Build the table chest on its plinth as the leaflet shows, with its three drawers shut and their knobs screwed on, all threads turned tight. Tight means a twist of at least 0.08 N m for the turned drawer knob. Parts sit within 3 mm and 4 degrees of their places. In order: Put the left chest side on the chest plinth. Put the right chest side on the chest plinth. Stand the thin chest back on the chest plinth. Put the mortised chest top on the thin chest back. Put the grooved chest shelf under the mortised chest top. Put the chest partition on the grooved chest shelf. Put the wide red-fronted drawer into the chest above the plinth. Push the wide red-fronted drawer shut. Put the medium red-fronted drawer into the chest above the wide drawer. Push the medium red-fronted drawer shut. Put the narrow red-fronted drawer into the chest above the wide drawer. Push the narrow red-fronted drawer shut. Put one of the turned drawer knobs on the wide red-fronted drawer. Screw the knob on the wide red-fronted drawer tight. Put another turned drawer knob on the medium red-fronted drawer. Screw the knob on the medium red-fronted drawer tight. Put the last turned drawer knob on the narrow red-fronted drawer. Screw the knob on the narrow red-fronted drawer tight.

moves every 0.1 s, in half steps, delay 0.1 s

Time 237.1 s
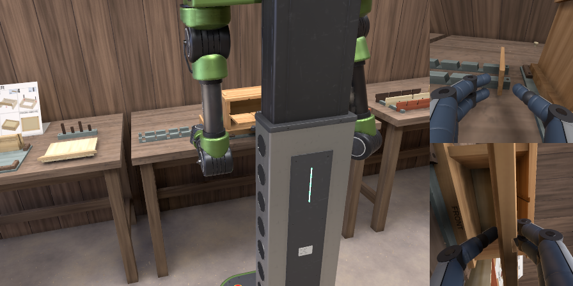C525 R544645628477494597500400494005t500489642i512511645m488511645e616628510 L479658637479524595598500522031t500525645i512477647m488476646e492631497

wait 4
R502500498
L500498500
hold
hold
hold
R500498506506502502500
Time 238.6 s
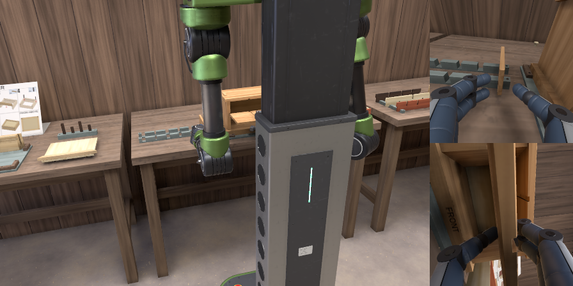C525 R544645632479489597502401489005t500489642i512511645m488511645e614629512 L479658638479524595598500522031t500525645i512477647m488476646e492631498

R498498510
hold
hold
hold
hold
R497498516 L496506514t500496500i500504499m500505500
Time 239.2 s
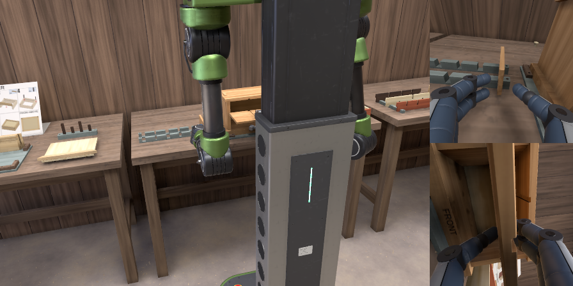C525 R543645633479488597502401489005t500489643i512511645m488511645e613629513 L479658638479524595598500522031t500525645i512477647m488476646e492631497

R493498536 L493514530
R488498554 L488522552t500498500i500501500m500501500
R484498563 L486528564t500493498i500507499m500505499
R484498567 L486528562t500499500i500501500m500501500
R484498569 L488522552t500493498i500505499m500506499
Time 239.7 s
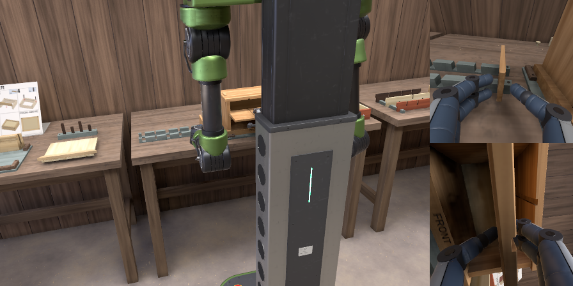C525 R541645642479488597502401489005t500489643i512511645m488511645e607631519 L477662647479524595598500522020t500518644i512482646m488481646e490632507

R484498569 L493514532t500500501i500502500m500502500
R484498569 L495506518t500498501i500504501m500504501
R486498570 Lt500498502i500503501m500503501
R486498570 Lt500497501i500504501m500504501
R486498562 Lt500495500i500505500m500505500
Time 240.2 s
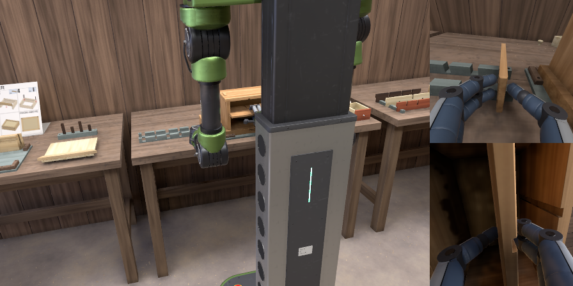C525 R538645656479488597502401488005t500489642i512511645m488511645e599632529 L476664651479524595598500522013t500516646i512486647m488486647e489631512

R488498554 Lt500494500i500506500m500506500
R491498540500500498500 Lt500494500i500506500m500506500
R495498530t500516493i500483492m500483492 Lt500497499i500503499m500503499
R497498518t500506498i500494498m500494498 Lt500486492i500512494m500512494
R498498510t500499500i500501500m500501500 Lt500475485i500521489m500520489
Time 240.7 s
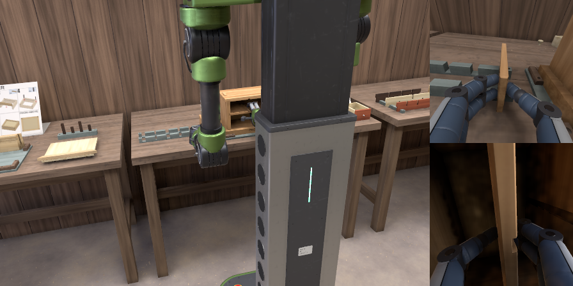C525 R536645664479488597501401488006t500489643i512512645m488511645e595631535 L476664651479524595598500522006t500512646i512490647m488489647e489631512

Rt500498500i500502500m500502500 Lt500469480i500525486m500524486
Rt500498500i500502500m500502500 Lt500471482
Lm500524488
hold
hold
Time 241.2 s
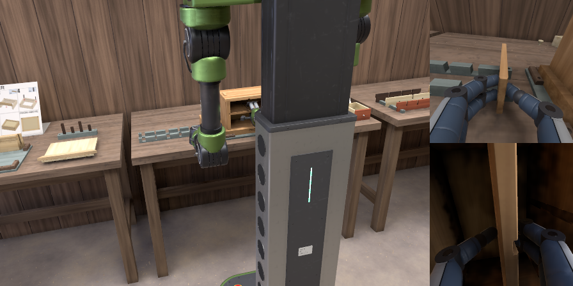C525 R536645665479488597501401488011t500486643i512514645m488514646e594631536 L476664651478524595597500522004t500511644i512490646m488490646e489631512

hold
R507498474 L502478498
R514500446 L502454496
R521500409t500500499 L504424488500498500500
R532498385t500497500i500504500m500504500 L509402476502494502500
R556490388500506502500t500491501i500509500m500509500 L518388455504488504500
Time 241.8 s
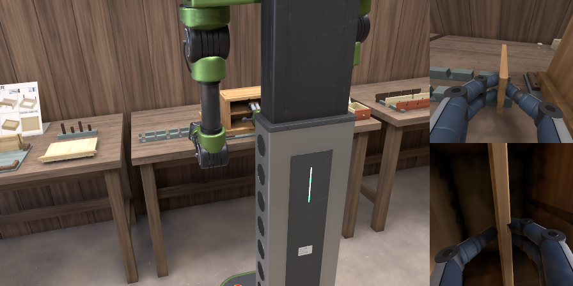C525 R538645655479489597501401489012t500486643i512515645m488515646e600632527 L477656650478524594597500523003t500510644i512490646m488490646e490631509

R583482411500512502500t500490502i500509501m500509501 L524380437506482506500
R610474452498520502500t500491502i500507501m500507501 L531376425510478506500
R627468487498526502500i500504501m500504501 L537374421512478506500
R638464509498530502500t500497501 L549376422512482506500
R641462519498532502500 L561380424512486506500
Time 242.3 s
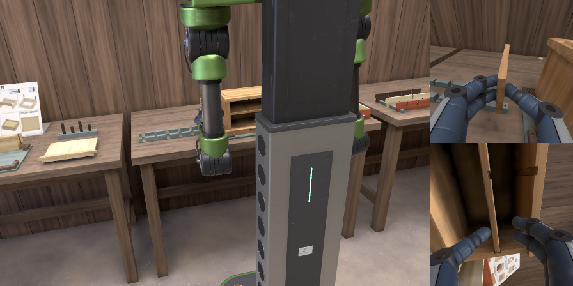C525 R558641645491490599501401490032t500475645i512524646m488524647e608630514 L482633637465519592594503535003t500510644i512490646m488490646e491631494

R645462521496532502500m500501500 L579390425512492504500
R645460523496532500500 L593400425510496502500
R645460523496532502500 L607412428510500502500
R645460523496532502500 L613422428508504502500
R645460525496532502500 L619432428508508502500
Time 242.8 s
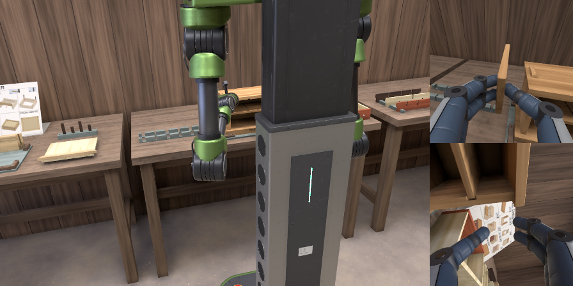C525 R586634650511493599500400493033t500474645i512524646m488525647e604630511 L500614623462513592593503538003t500510644i512490647m488490646e486629484

R647460525496532500500 L621438428510510502500
R645460525496532500500 L625452428510512500500t500473484m500525487
R645460525496532502500 L626468432508512498500
R645460525496534502500 L626508446504512496500
R645460525496534502500 L619546462496512494500
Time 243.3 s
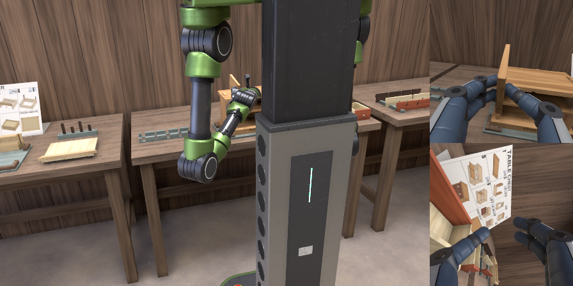C525 R614627655531496595500400495034t500474645i512524646m488525647e599631517 L523606611469509595595502531003t500510644i512490647m488490646e477629486

R647460525496532502500 L605586482490508492500
R645460525496532502500 L588610495484506491500
R643460523496532502500 L568624506480504491500
R635462523496530500500 L550624514480502493500
R615468518496526500500 L527600525482502493500
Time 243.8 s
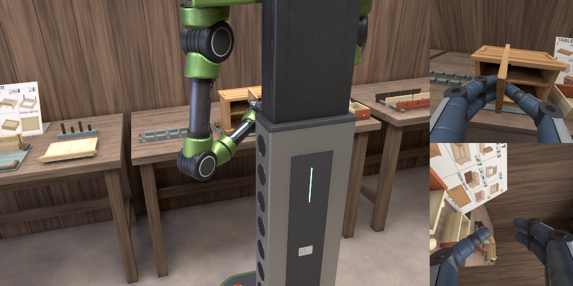C525 R642620660550498587500400498034t500474645i512525646m488525647e599632531 L540626610473519594596499528003t500510644i512490647m488490646e478630492

R588474513498520500500 L511568532488500496500
R556484506 L501536528
hold
hold
R502496498500502500500
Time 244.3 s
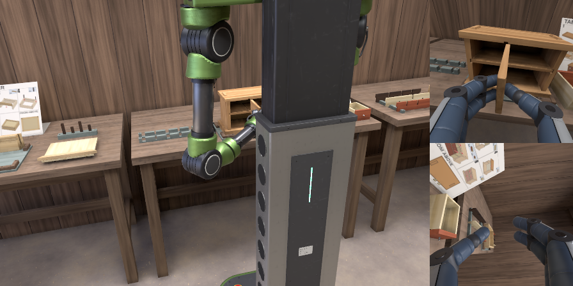C525 R654617662557499582500400499034t500474645i512525646m488525647e601631538 L542635614473524593596499528003t500510644i512490647m488490646e481631495

Li500525486m500525486
hold
L498498500
L496498508500496502500
L493500516502494506500
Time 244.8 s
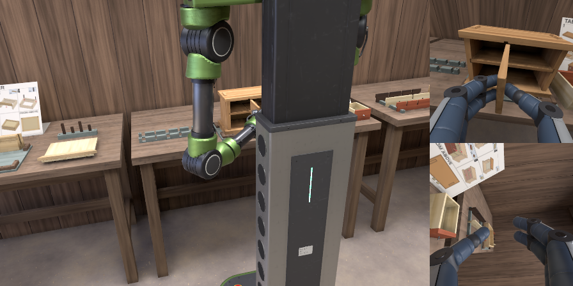C525 R654616662557499582500400499034t500474645i512525646m488525647e601631538 L541635615473524593596499528003t500510644i512490646m488490646e481631495

L493500520
L493500520502494504500
L493498516
L496498514500498500500
L496500512
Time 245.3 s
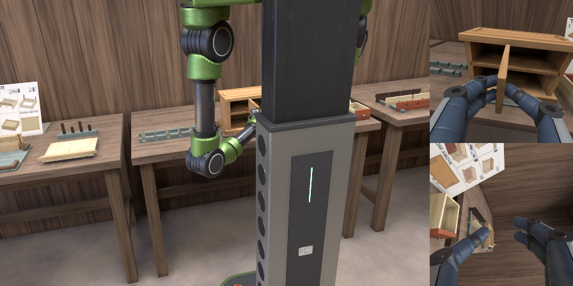C525 R654617662557499582500400499034t500474645i512525646m488525647e601631538 L540635619469523592595501531003t500510644i512490646m488490646e484631497

L496498510
hold
L498498504
hold
hold
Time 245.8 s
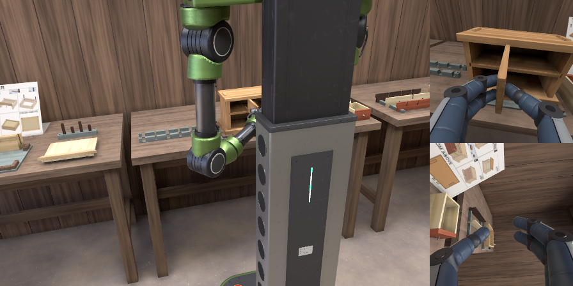C525 R654616662557499582500400499034t500474645i512525646m488525647e601631538 L540635620469523592595501531003t500510644i512490646m488490646e485631498

Lt500474485i500526486
hold
L498498500
L495498516
L491498534
L486498552
L484500561
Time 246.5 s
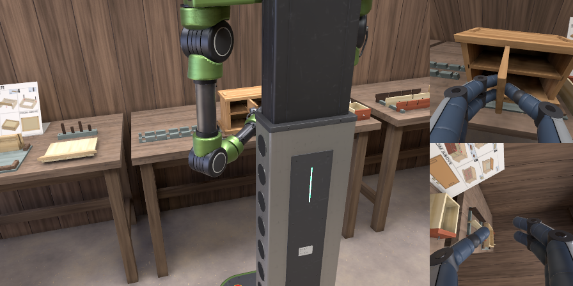C525 R654616662557499582500400499034t500474645i512525646m488525647e601631538 L539635624469523592595501531003t500510644i512490646m488490646e487631500

L484500567
L484498567
L482498569
L482498569
L482498569
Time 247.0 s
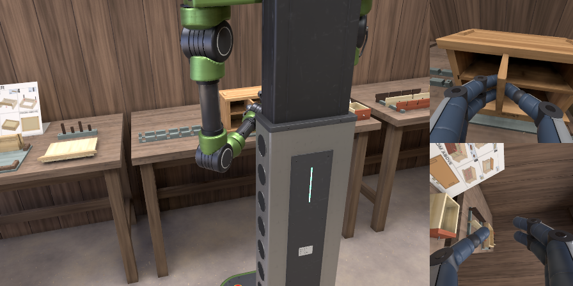C525 R654616662557499582500400499034t500474645i512525646m488525647e601631538 L536635638469523592595501531003t500510644i512490646m488490646e492632507

L484498569
L484500561
L486500554
L489500540
L491500530t500480490i500520490m500520490
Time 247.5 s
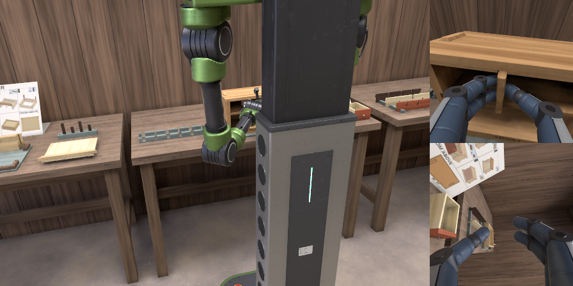C525 R654616662557499582500400499034t500474645i512525646m488525647e601631538 L533635650469523592595501531003t500510644i512490646m488490646e496631515

L493500518t500493497i500507497m500507497
L496500512t500501500i500499500m500499500
Lt500502500i500498500m500498500
Lt500503500i500497500m500497500
Lt500504500i500496500m500496500
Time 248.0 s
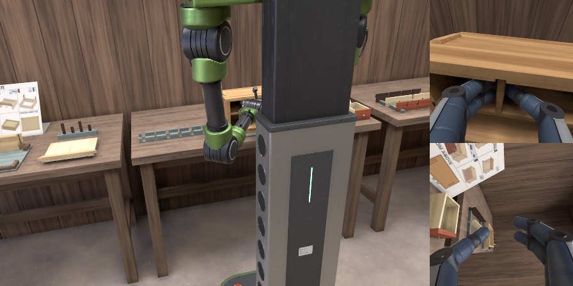C525 R654617662557499582500400499034t500474645i512525646m488525647e601631538 L533636652469523592595501531009t500513644i512488647m488487647e496631517

Lt500508501i500492500m500492500
hold
Lm500495500
Lm500498500
hold
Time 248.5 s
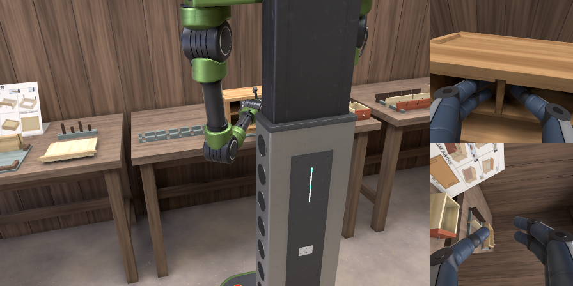C525 R654616662557499582500400499034t500474645i512525646m488525647e601631538 L533635653469523592595501531024t500521645i512480647m488480647e497631517

R496500500500504504500 L503498484
R490504504502508510500 L507498462
R482506507503516518500 L496496434500498506500t500508500i500492500m500492500
R476510513505524526500 L469490413496496512500
R469512517507530532500 L435484404493492520500
R467514521507534536500 L403478408491488526500
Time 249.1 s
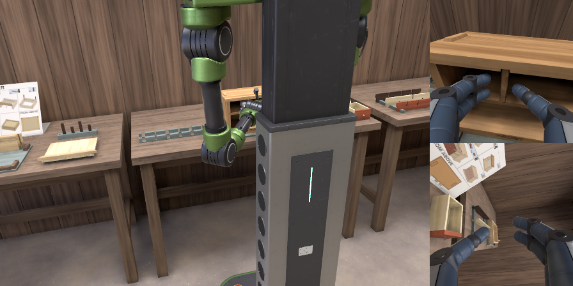C525 R652618663564504577509400497034t500474645i512525646m488525647e601631542 L531635643468523592595505532037t500527646i512474647m488474647e492632508

R465518523507534538500 L383476418489486532500
R465518523507536538500 L371472427489484534500
R465518523507536538500 L366470435487484534500
R465516523507536538500 L362468441487482534500
R465516523507536540500 L362468445487482534500
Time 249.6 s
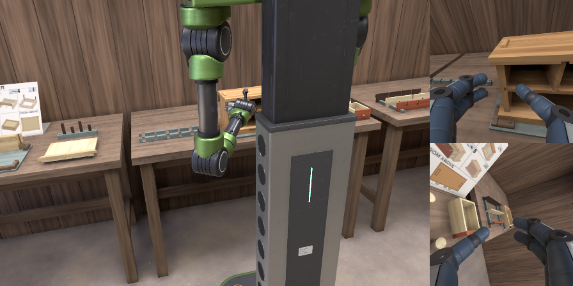C525 R646622667577518561532406488034t500474645i512525646m488525647e601628553 L509630629456522587588526539040t500529645i512472647m488472647e486631494

R465516523507534540500 L360468447487480534500
R467516523507536540500 L360468449485480533500
R467516523507534540500 L360466449485480533500
R467518523507536540500 L360466449485480535500
R467518523507536540500 L360466449485480535500
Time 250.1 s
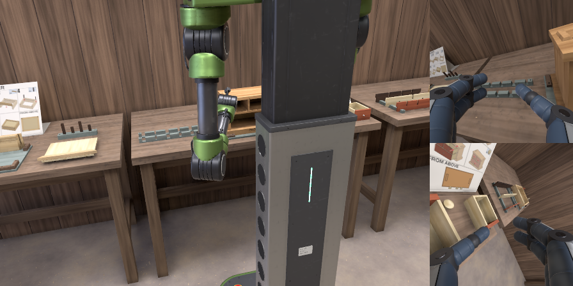C525 R640626672582537543551418474034t500474645i512525646m488525647e600625565 L482624619441518579575548545040t500529645i512472647m488472647e488629485

R467516523507536540500 L360468449485480535500
R469516523507534540500 L360466447485478533500
R469516523507534540500 L360466445485478533500
R469516521507534538500 L362464445485478533500
R471516521507536538500 L362464443483478535500
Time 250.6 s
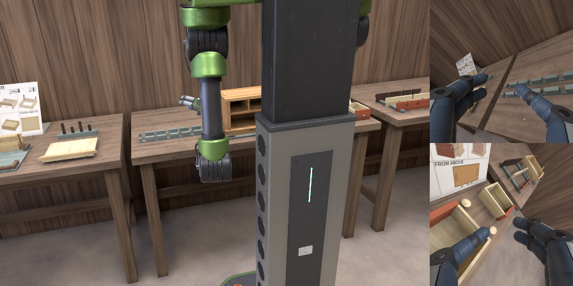C525 R634630676578557526562434457034t500474645i512525646m488525647e599620575 L455618609429511569557568547040t500529645i512472647m488472647e494629481

R469516521507536538500 L362462441483478535500
R471516523507536540500 L364460439481478533500
R471518523507536540500 L364458435481478533500
R471518523507534540500 L366456433481480533500
R471518521507534540500 L368454431481480531500
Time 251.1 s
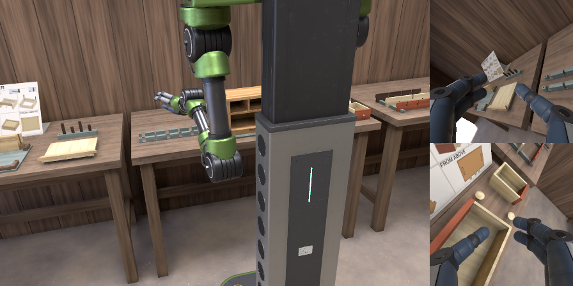C525 R628634680566575511564453439034t500474645i512525646m488525647e600615583 L429610598419502559534583544040t500529645i512472647m488472647e500629485

R471516521507534540500 L370452429481480531500
R471516521507536540500 L373450427481480531500
R471518521507536540500 L375448425481480529500
R471518521509536538500 L375446423479480529500
R471518521509536538500 L377444420479480527500
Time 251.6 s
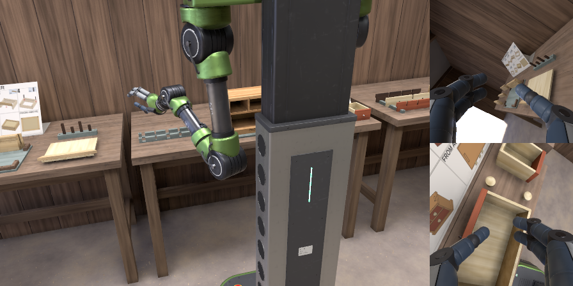C525 R622638684545589502558472423034t500474645i512525646m488525647e602611588 L405601585413491549511593536040t500529645i512472647m488472647e500630494

R471518521509536538500 L379440418479482527500
R473518521507536540500 L383438416479482527500
R473518519507536540500 L385436414479482527500
R473518519507534540500 L389438414479484525500
R473518519509534538500 L393438414479484525500
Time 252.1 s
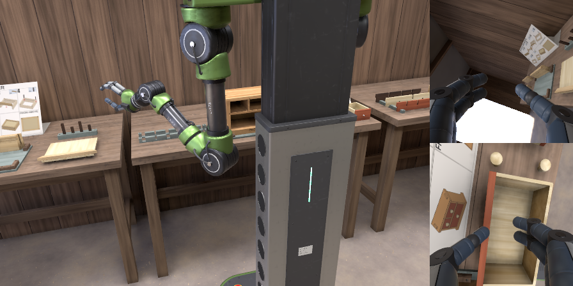C525 R616642689521598498543489410034t500474645i512525646m488525647e604608591 L383590570411482542490597522040t500529645i512472647m488472647e492632504

R477516517507530534500 L405444421481486521500
R482514513505526528500 L422452435485488517500
R488508508503518520500 L448466454490492512500
L469480473
L487490486
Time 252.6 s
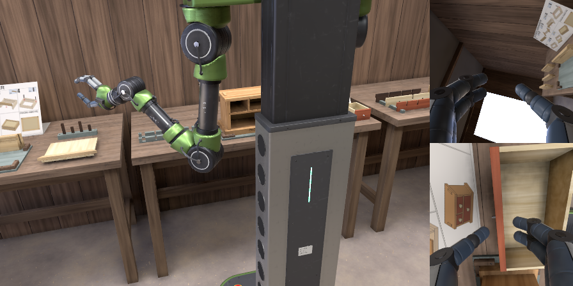C525 R612645692501600499527499404034t500474645i512525646m488525647e606608591 L367580557411475538477597511040t500529645i512472647m488472647e482631508

hold
hold
hold
R498516498
R498532498t500503500i500497500m500497500
R498554498t500507498i500495498m500494498
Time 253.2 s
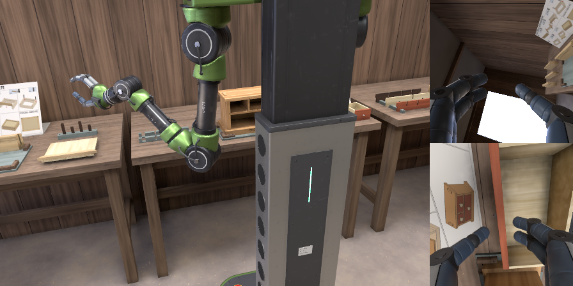C525 R611647692500600500526500404034t500474645i512524646m488525647e606608591 L366580556411475537476597510040t500529645i512472647m488472647e482631509

R500564498502500500500t500503500i500497500m500497500
R500562498t500509497i500493498m500492498
R502552498t500500501i500499501m500499501
R502534498t500502501i500497501m500497501
Rt500501502i500498501m500497501
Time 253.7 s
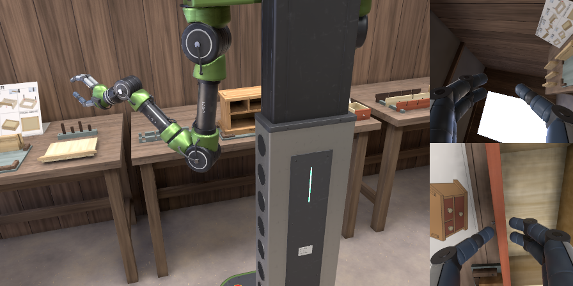C525 R611658692500600500526500404020t500481644i512519646m488518646e606610589 L366580556411475537476597510040t500529645i512472647m488472647e482631509

R500508498t500503501i500496501
Rt500504500i500495500m500495500
Rt500505500i500495500m500495500
Rt500505500i500495500m500495500
Rt500505500i500498500m500499500
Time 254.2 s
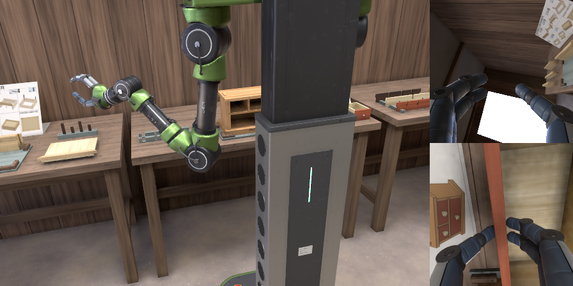C525 R611659692500600500526500404012t500485646i512514647m488514647e606610589 L366580556411475537476597510040t500529645i512472647m488472647e482631509

Rt500510495i500491496m500491496
Rt500521488i500482491m500482491
Rt500529481i500475487m500474487
R500496498m500476488
R500488500494500498500t500528483m500476488
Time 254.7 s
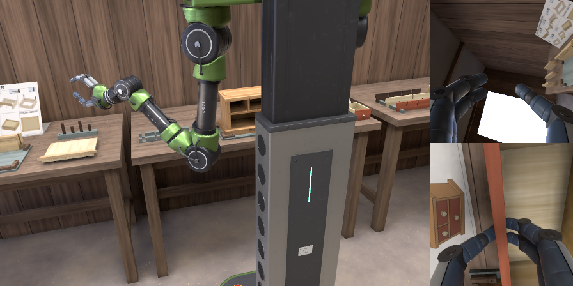C525 R611660692500600500526500404008t500488644i512512646m488512646e606610589 L366580556411475537476597510040t500529645i512472647m488472647e482631509

R500478500486498496500
R500464502478498493500t500527484
R500450500474498493500
R504426488468496491500
R509406468464492491500t500525486i500474487m500474487
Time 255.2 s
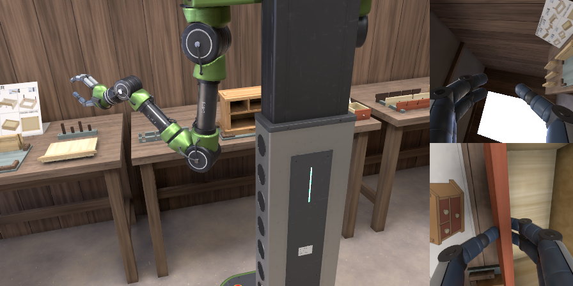C525 R611654692504599487527487405007t500490642i512514647m488514647e605603596 L366580557411475537476597510040t500529645i512472647m488472647e482631509

R516400435462486493500t500523487i500473485m500472485
R519408403462482495500
R510434376466482501500
R493458362470484507500
R469484357476488513500t500522489i500472485m500471484
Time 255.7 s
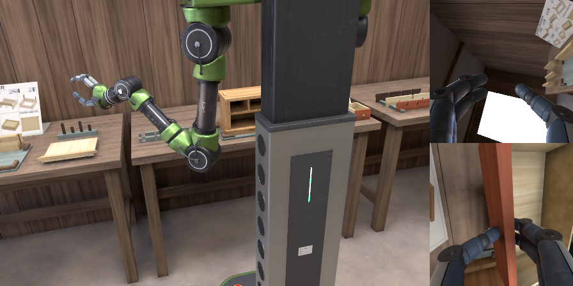C525 R613639675508594467536466413007t500491642i512515647m488515648e606604595 L366580556411474537476597510040t500529645i512472647m488472647e482631508

R449502358483490517500
R431514363489490520500
R419520367495490520500
R408520373499488518500
R402518374503486516500
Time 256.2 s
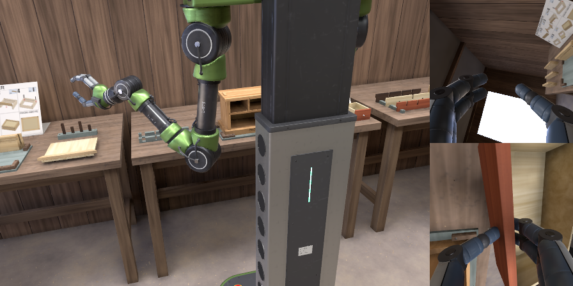C525 R601641650500593462546466418007t500490642i512514647m488515648e602618577 L366580556411474537476597510040t500529645i512472647m488472647e482631509

R398514380507482516500t500521490i500471484
R394508382509478514500
R390504386511474514500
R386500388512470512500
R382498392512464510500
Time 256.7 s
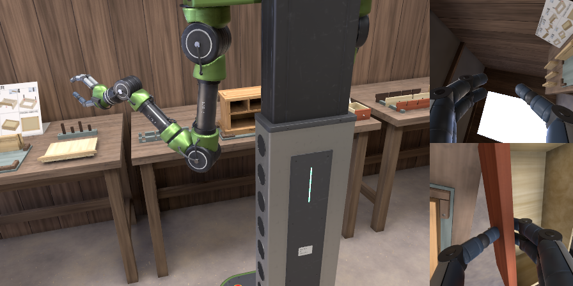C525 R581643628497595469560477423007t500490642i512514647m488514648e597628556 L366580556411475537476597510040t500529645i512472647m488472647e482631509

R378496398514460508500
R373496403512456508500
R369498411512454508500t500521490m500470483
R367502419510450508500
R363504425508448506500
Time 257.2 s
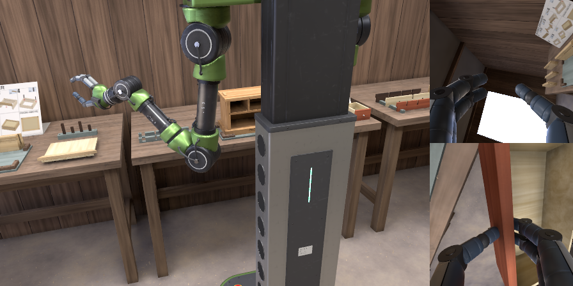C525 R556643611500597477580486442007t500490642i512514647m488514648e594630543 L365580556411475537476597510040t500529645i512472647m488472647e482631509

R360510429506448506500
R358512431504450504500
R358518433502454504500
R358522435498456502500
R360526433494458502500t500520491i500471483
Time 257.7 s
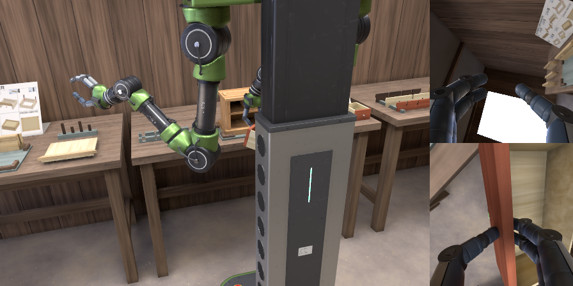C525 R530646599505598481595489470007t500490643i512514647m488514648e589630542 L365580556411475537477597510040t500529645i512472647m488472647e482631509

R364528431492462500500
R369528427492464498500
R377526428492468498500
R396522436492472498500
R420516451494480500500
